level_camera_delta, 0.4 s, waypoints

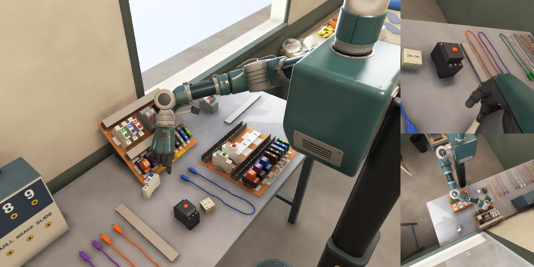R -124 781 751, 1 100 0, -8 0 -100, 34, tips 15 13 124, 15 81 125, 6 43 74, -10 40 65, -21 39 59. Base. Camera 883, -2 65 76, 100 3 0

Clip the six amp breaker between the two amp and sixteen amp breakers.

R426505469501545501501t500500500i500500500m500500500r500500500l500500500 B500500500
